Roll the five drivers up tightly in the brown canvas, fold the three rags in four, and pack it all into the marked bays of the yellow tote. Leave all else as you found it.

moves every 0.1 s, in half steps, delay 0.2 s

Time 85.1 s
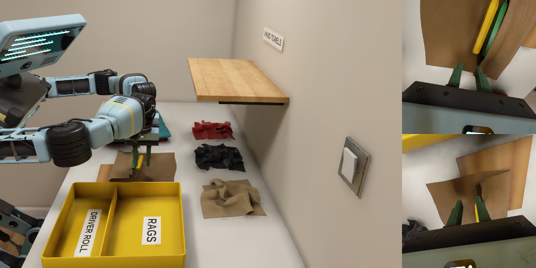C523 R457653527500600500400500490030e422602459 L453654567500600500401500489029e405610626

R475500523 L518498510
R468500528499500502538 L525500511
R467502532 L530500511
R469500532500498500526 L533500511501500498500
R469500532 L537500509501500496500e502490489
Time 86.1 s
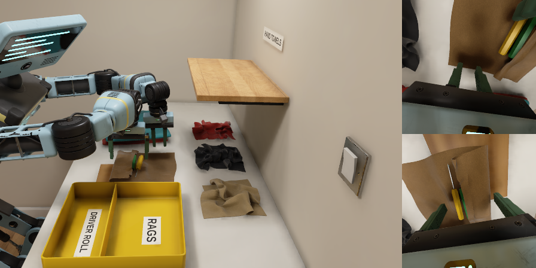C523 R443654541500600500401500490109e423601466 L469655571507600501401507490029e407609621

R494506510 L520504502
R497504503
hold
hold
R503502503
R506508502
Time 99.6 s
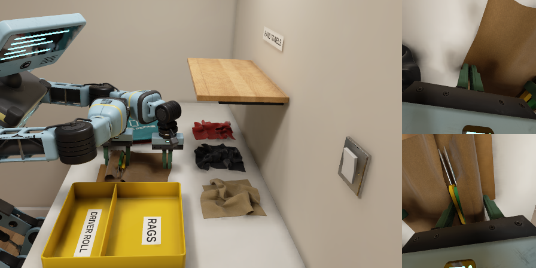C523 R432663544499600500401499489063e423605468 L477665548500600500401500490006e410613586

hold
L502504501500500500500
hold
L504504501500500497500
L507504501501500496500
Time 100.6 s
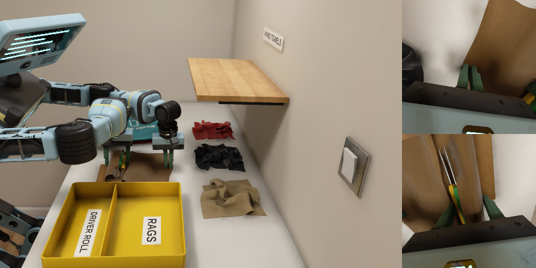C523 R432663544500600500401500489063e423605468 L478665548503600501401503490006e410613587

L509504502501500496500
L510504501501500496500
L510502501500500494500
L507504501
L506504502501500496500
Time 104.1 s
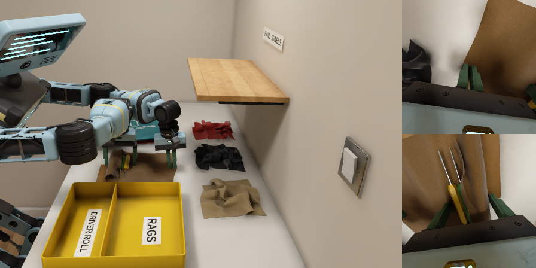C523 R435663545500600501400500490089e423605468 L482665549510599501401510490006e410613588

R504500498
R503500500
R503500500
R503500500498500499504
R504502501
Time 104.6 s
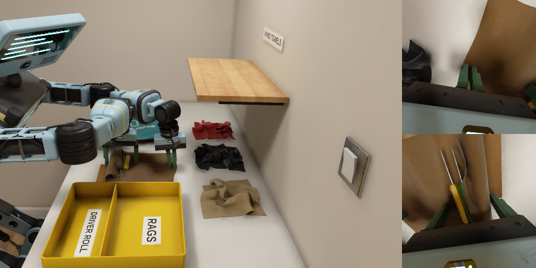C523 R436663545500600501400500490093e423605468 L482665549510599501401510490006e410613588

hold
hold
R500500500
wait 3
R500500500
R497500500500498503500
hold
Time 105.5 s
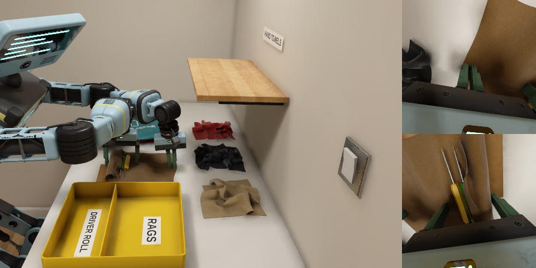C523 R437663545501600500400501490097e423605469 L482665549510599501401510490006e410613588

R498500499
R496500499
hold
R497500500
R498500499
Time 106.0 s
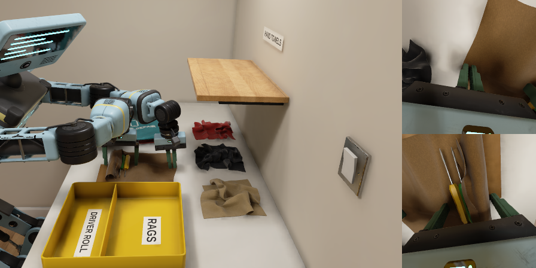C523 R435663545500600500401500489097e423605469 L482665549510599501401510490006e410613588

R498500499
hold
hold
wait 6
R500482500 L502496501500500500503
R500462500500500500497e497474500 L502486501500500500506
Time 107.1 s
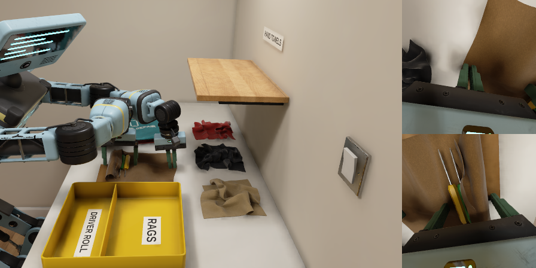C523 R435663545500600500401500489097e423605468 L482665549510599501401510490006e410613588

R501454498e495470496 L502478504
R502458494500500500487e497478497 L499476510500502500504
R515470476e496486478 L498482520500502503500
R530484457500500500488e496496465 L498490530500500506503
R543492442e494496455 L498490538499500507500
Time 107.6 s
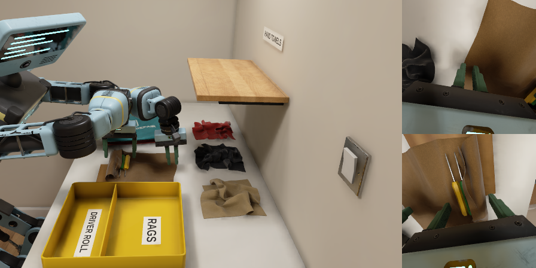C523 R435654544500600500401500490081e423600468 L482661550510599501401510490016e410611589

R553498437500500500488 L497496543499500507503
R557496447 L498494541500500506500
R557500462500500500490 L498500536500500506500
R559504478 L499502531499500504500
R563508489500500500490 L501502530
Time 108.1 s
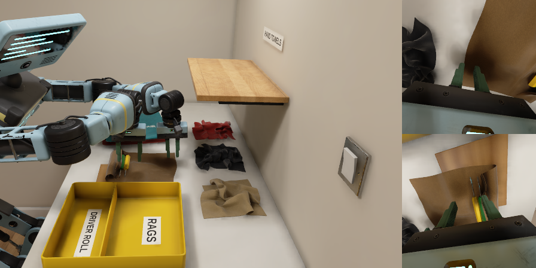C523 R447651530500600500401500490057e421600457 L481659560505600501401505490022e411610595

R568512496 L499504528500500503500
R571516498500500500490 L499506526500500503500
R572520500e507508546 L500506521500500503500
R571522501500500500495e503510548 L501506517500500503500
R565526504e502516552 L501508508
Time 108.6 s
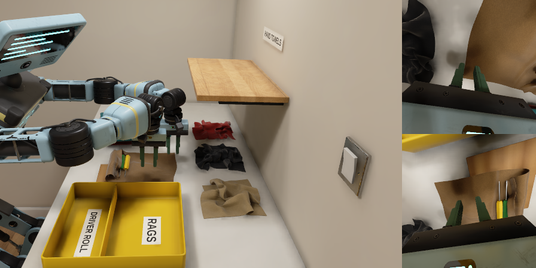C523 R465654527499600500401499490027e423603463 L481660568502600500400502490022e410611601

R557530505500500497500e502518552 L500510503
R544530504 L500510500
R531524504 L500508500
R514516502 L500506500
R504506501
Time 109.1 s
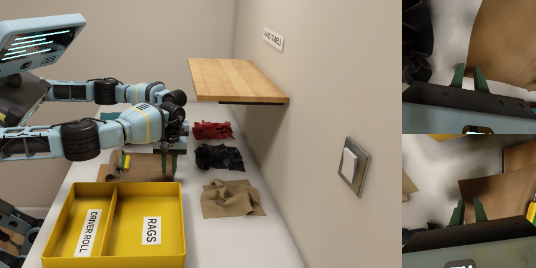C523 R481660528499600500401499489022e423607477 L481662570501600500400501490022e410612602

hold
hold
R500502500 L500502500499500502500
R502504501 L500504500
R502506501500502503500 L502506501500498503500
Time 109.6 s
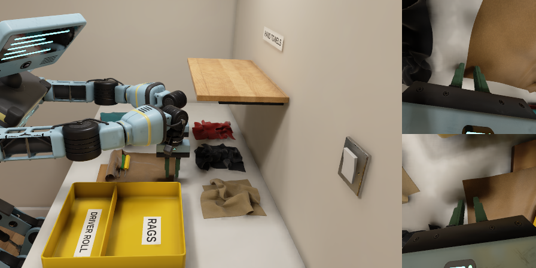C523 R483663528500600500401500489022e423609479 L481663570500600500400500490022e410613602

R500508500 L503508500500498503500
R500508500 L503506500500500503500
R500506500 L502504501
R499504502
hold
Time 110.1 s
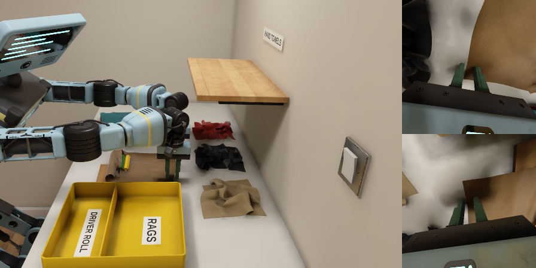C523 R483664528499600500400499490022e423610480 L481664570498600500401498490022e411613598

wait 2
L500502500
R500504500 L500504500
R500506500 L500506500
R500506500 L500506500
R500506500 L500506500
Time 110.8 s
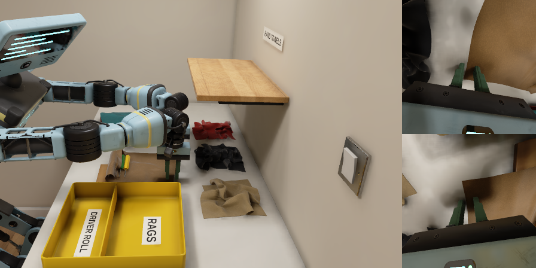C523 R483665528499600500400499490022e423610480 L481665570498600500401498490022e411613598

R500508500 L500506500
hold
L500508500
R500506500
L500506500
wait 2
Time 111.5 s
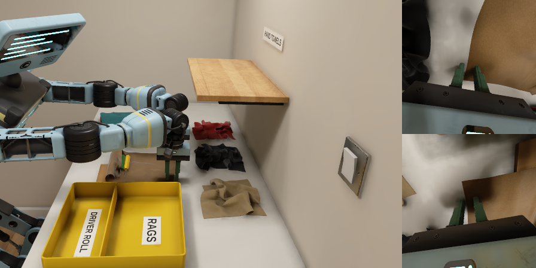C523 R483665528499600500400499490022e423610480 L481665570498600500401498490022e411614598

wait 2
R500506500499500502497 L500506500500500500496
L498506499
R498506499500500500496 L498506499499500502496
R497506500 L497506500
R498508499500500500496 L497506500500500500497
R497506500
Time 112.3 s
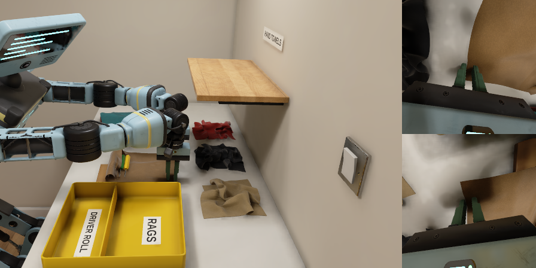C523 R483665528498600500401498490015e423610480 L481665570498600499401498490014e411614599

R498506499500500500497 L499508502502500501497
R498506499
R498508499500500500497 L499506502500498500497
L497506500
R498506499 L497506500
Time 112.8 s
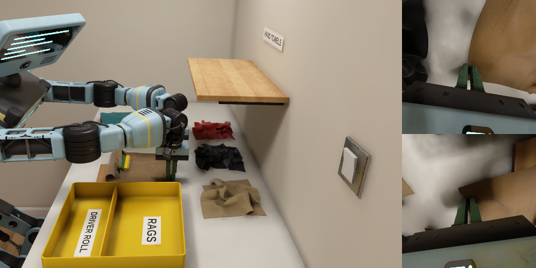C523 R482665528499600500401499490007e423610479 L480665570498600500401498490008e411614600

R497506497 L497506500
hold
hold
L499508502
L499506502
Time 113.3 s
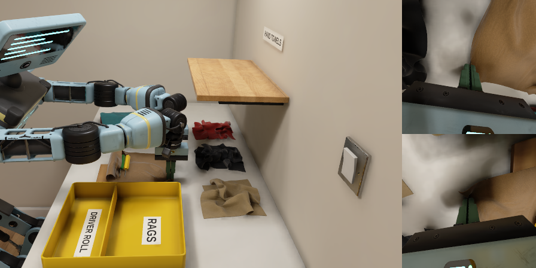C523 R481665528499600500401499490002e423610478 L480665570498600499401498489002e410615602

R498508499
hold
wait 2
R498500499 L500500500
R498492499 L497492500
R496478499 L496480499501502498500
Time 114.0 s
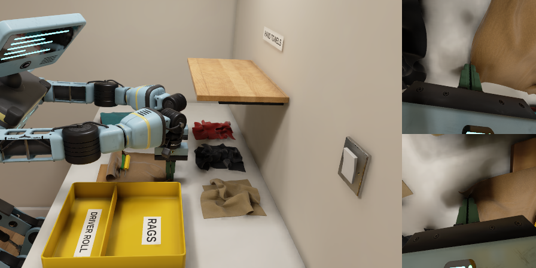C523 R481665528499600500401499490002e423610478 L480665570498600499401498489002e410615602

R493468499 L494468500
R490466499 L493466499501500498500
R490468499 L490468499
R491468498 L489468498
R489468498 L487466499
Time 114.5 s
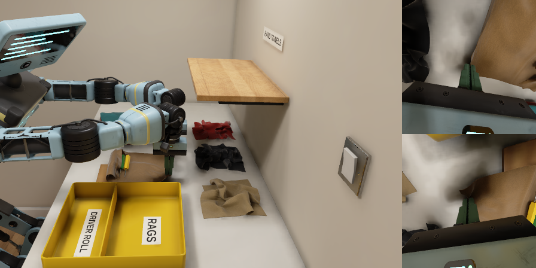C523 R480660528499600500401499490002e423607476 L478660570499600500401499490002e410612604

R487470499 L487468499
R487472499 L487468499
R486472498 L486470498
R486472498 L484470500
R486472498e495480485 L482470500
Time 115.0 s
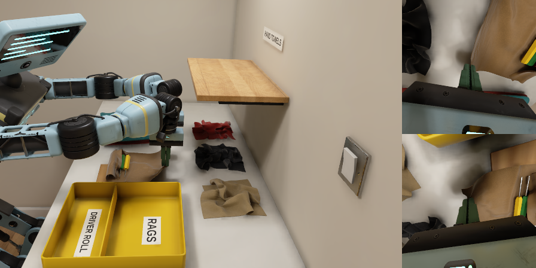C523 R477651527499600500401499490002e423603473 L475651569499600500401499490002e410608608

R483474498 L480470498e495482517
R480474498 L480472498
R480472498 L480472498
R479476497 L477476499
R479476497498500499500 L477474499
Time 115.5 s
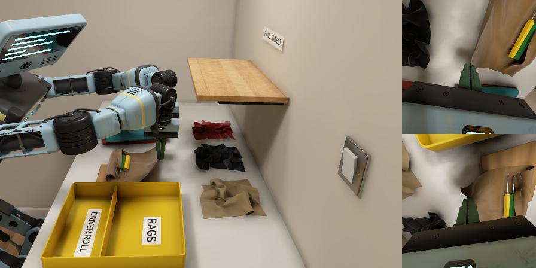C523 R472644527499600500400499490002e422598470 L470642569499600500401500490002e409604612

R479478497 L476474497e495478514
R477478499 L474476496e491476519
R476478497 L474478499e493476517
R474480496e499490489 L472480499e491478519
R473480498e496488483 L471476496e488472516
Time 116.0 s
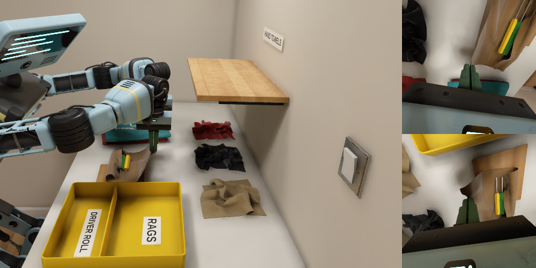C523 R466637526500600499400499490002e421595466 L464635568500600500401500490002e407600616

R473488498 L470484498e490478518
R473482498 L470482498e488476519
R473484498 L469486499e488476519
R470486498 L469486499e490480518
R471492496 L470492498
